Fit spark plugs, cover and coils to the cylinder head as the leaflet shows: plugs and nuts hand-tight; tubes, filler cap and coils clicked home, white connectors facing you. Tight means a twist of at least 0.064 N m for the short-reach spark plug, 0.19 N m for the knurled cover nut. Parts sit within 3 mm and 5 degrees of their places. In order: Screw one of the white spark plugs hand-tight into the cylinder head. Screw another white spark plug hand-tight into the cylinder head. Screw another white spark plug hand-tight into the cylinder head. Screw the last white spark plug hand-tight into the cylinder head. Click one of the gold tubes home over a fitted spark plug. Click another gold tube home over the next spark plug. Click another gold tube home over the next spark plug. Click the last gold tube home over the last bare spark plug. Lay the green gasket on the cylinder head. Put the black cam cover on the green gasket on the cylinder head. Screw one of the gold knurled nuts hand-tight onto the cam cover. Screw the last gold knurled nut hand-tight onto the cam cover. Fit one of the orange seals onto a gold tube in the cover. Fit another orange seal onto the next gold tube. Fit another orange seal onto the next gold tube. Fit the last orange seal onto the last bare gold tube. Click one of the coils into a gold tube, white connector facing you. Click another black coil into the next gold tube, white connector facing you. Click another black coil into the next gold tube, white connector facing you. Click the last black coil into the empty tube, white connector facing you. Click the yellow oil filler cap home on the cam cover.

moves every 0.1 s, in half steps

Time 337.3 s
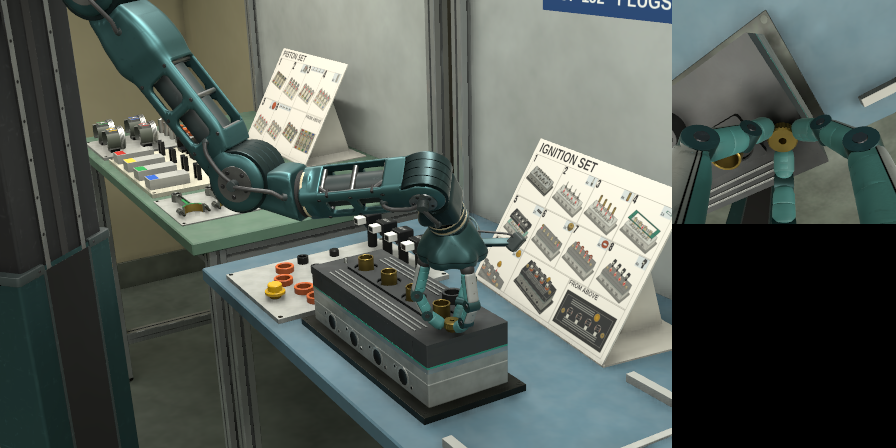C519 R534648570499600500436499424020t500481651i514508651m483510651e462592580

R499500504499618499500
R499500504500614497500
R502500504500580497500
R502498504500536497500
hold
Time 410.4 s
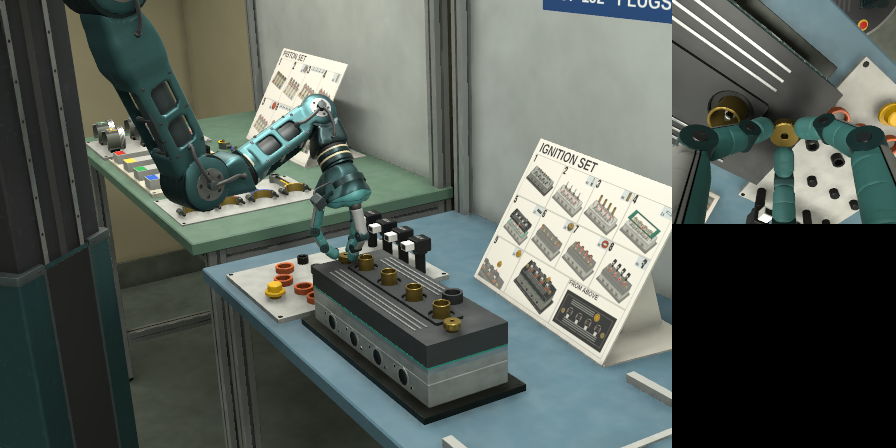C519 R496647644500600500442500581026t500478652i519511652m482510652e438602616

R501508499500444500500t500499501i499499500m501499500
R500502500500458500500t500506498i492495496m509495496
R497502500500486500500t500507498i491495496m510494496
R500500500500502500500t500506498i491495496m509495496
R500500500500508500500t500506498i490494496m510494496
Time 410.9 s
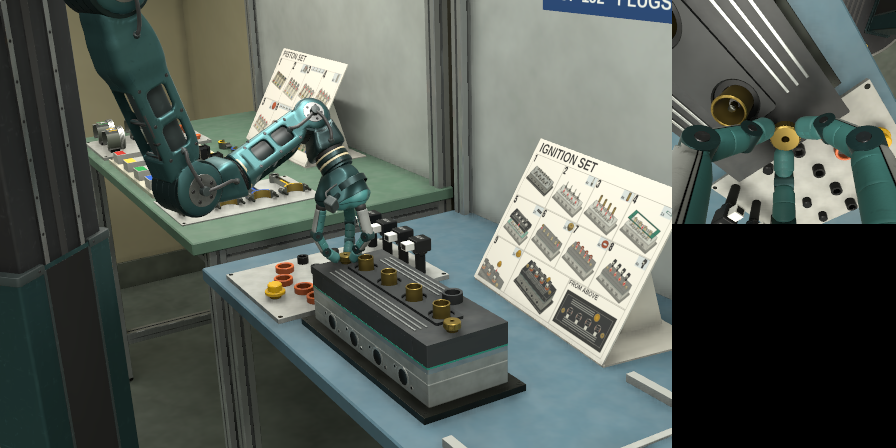C519 R496648644500600500426500567021t500482651i517510651m484509651e435603613

R500500500500520500500t500506497i490494495m511494495
R500500500500532500500t500507497i488493494m512493494
R500500500500538500500i487493493
R500500500500538500500t500508496i487492493m513492492
R501500499500524500500t500509496i486492493m514492492
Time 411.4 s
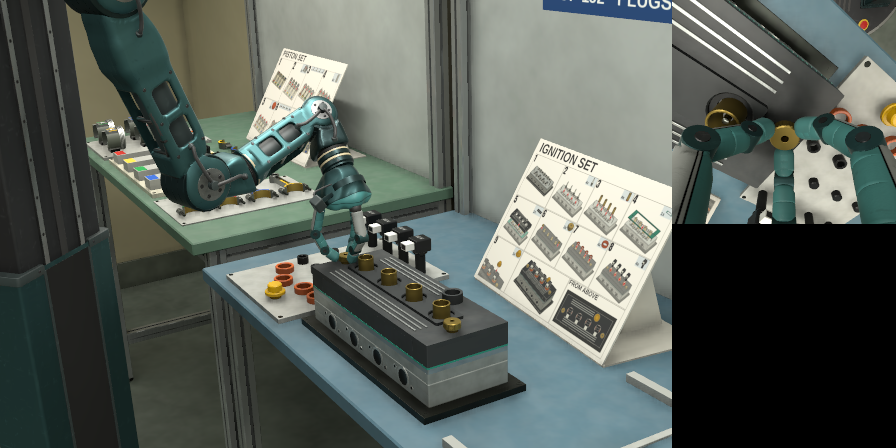C519 R496648645500600500447500585020t500482651i517510651m484509651e438602616

R501500499500510500500t500510495i485492492m515491491
Rt500511494i484491491m516491491
hold
Rt500513494i482490490m518490490
Ri481489489m519489489
R500498500t500507497i490494495m510494495
R500496500t500500499i499500500m500500501
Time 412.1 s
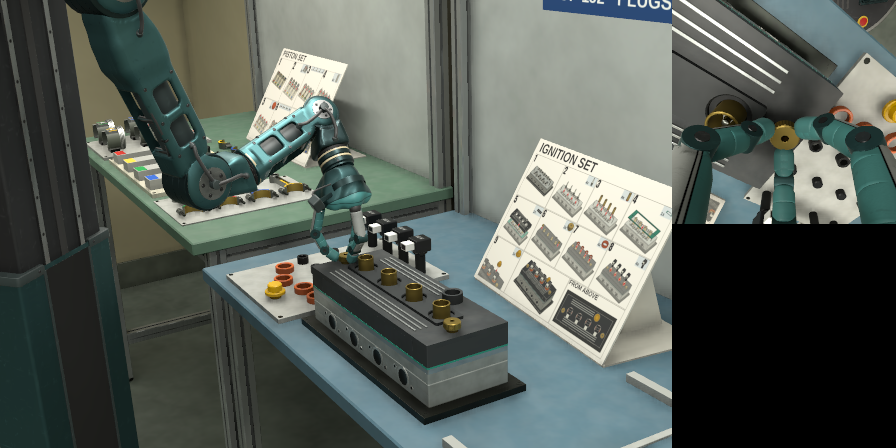C519 R496648645500600500448500586021t500482651i517510651m484509651e438602616

R501496499t500499500i501500500m499500500
Rt500499500i501501500m499501500
R500498500t500498500i501501499m499501499
hold
hold
R499480499503500497500
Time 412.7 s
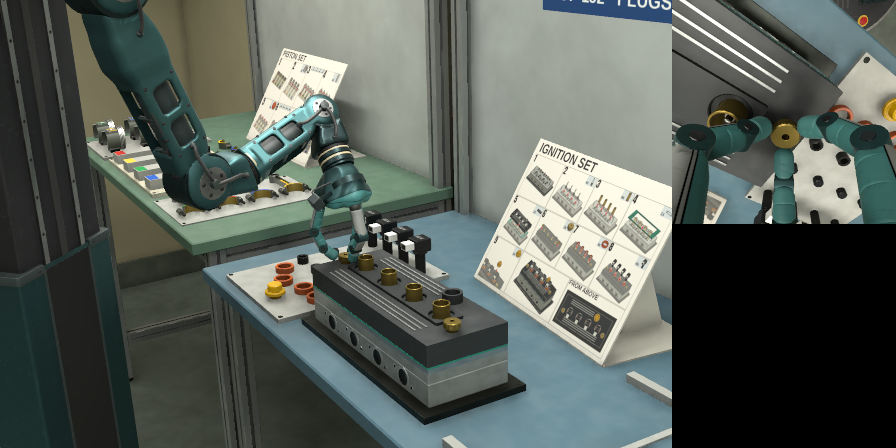C519 R496647644500600500449500586026t500479651i519511651m482510651e439602616

R497462503505494491500
R488462522504476490500t500498501i501501501m498501501
R478474545500456492500t500495501i504502501m495503501
R464494573498448496500t500489501i509505501m490506501
R451512597497448500500t500489501i509505501m490506500
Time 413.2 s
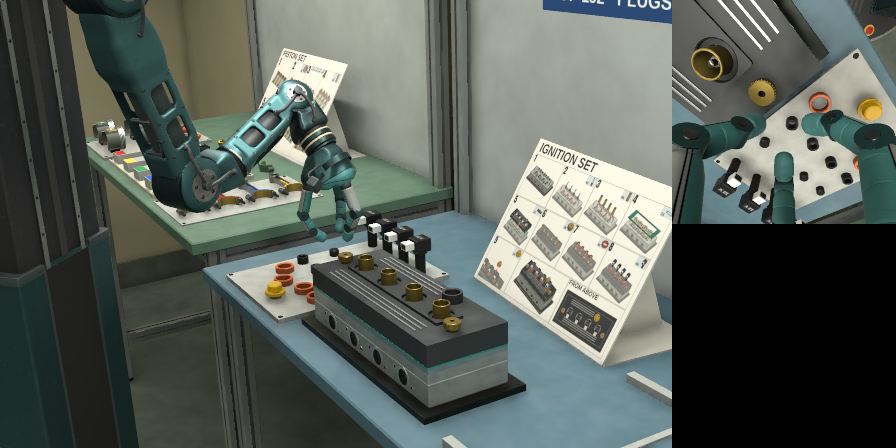C519 R491641656506600503425503566041t500471652i525514652m475514652e434603617

R446530605496452504500m493504500
R443540603496456504500
R441544601499458504500
R443546600500458503500
R443546600500458503500
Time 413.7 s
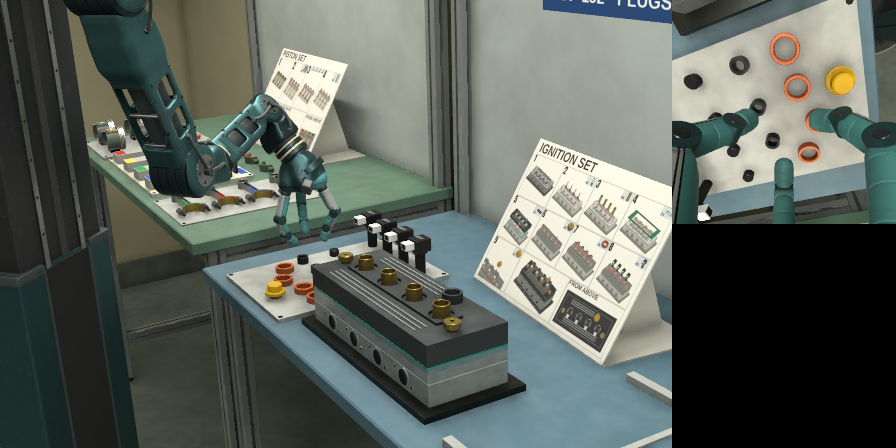C519 R476651683502600500405502532051t500466652i529517652m470517652e431600627

R441546598500458503500
R444546593500458503500
R449544584500460503500
R464536559500468503500
R479526535501478501500
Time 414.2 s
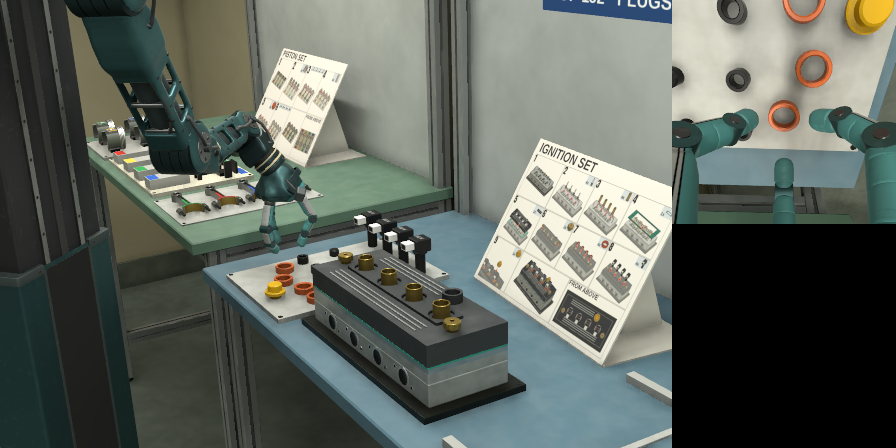C519 R464662703500600499400500499051t500466652i529517652m470517652e429594640

R493514513501488501500
hold
hold
hold
R500502500
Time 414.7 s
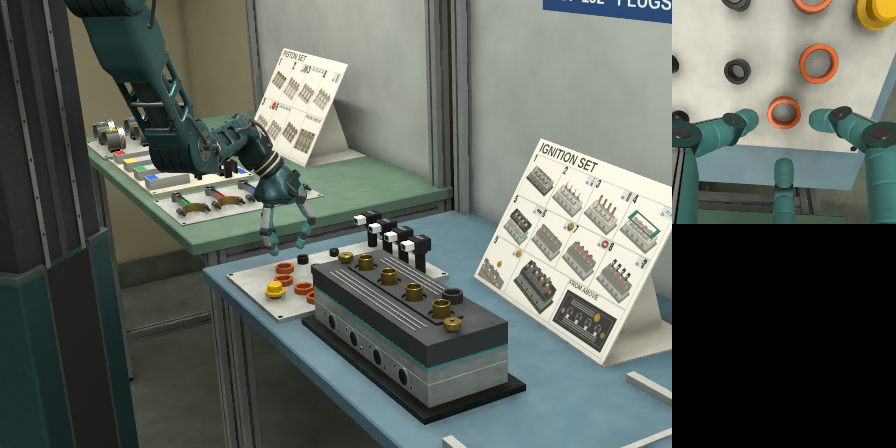C519 R463663704500600500400500495051t500466652i529517652m470517652e429594641

hold
R500512500
R500536500
R499552499t500505500i496498500m504498500
R499554499
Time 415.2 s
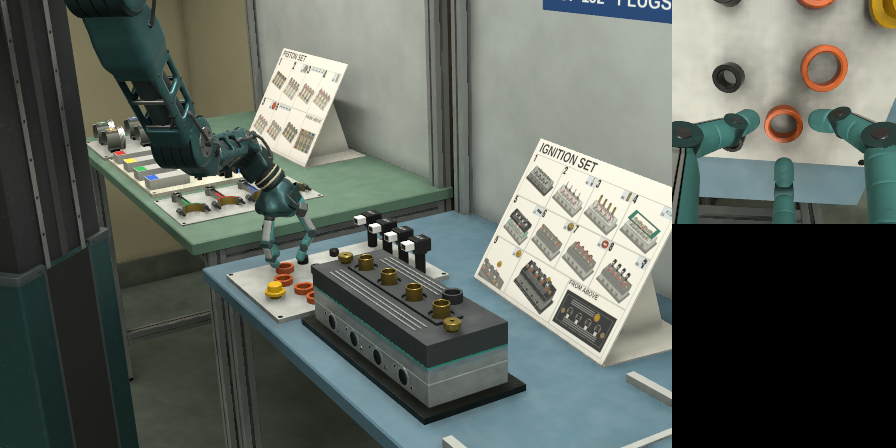C519 R463671704500600499400500495047t500469652i527516652m472516652e429593642

R500538500t500505500i496498500m504498500
R500518500t500505500i496498500m504498500
Rt500505500i496498500m504498500
Rt500505500i496498500m504498500
Rt500505500i496497500m504498500
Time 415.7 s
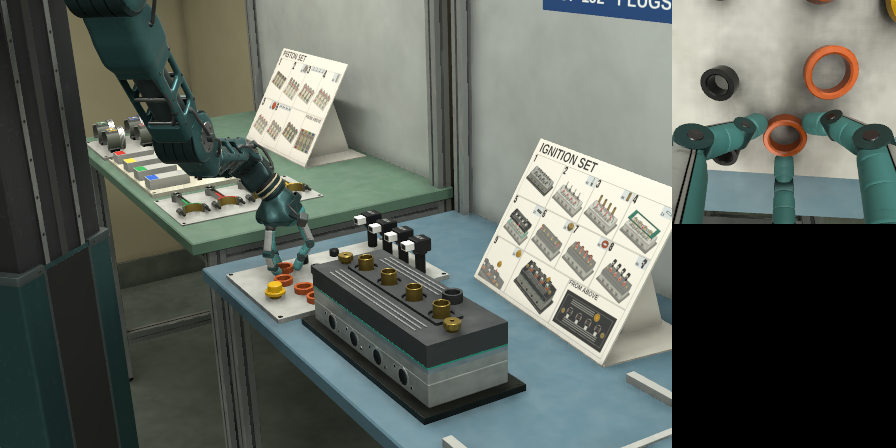C519 R463675704500600500400500495036t500475653i523513653m477514653e430591645

Rt500504498i495497498m504497498
Rt500509495i488493494m512493494
R503488497500502500500t500515493i480489490m519489490
R505468494500504500500t500516493i480488489m520488490
R519450471500508500500
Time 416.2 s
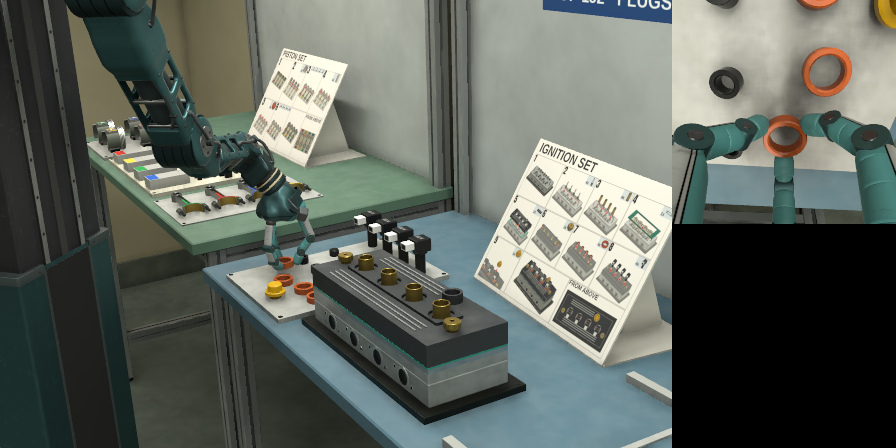C519 R464670703500600500400500497033t500477652i521512652m478513652e430592643

R540442439500512500500
R558442412500516500500
R564444401500516500500
R566446397499516501500
R564446399497514500500
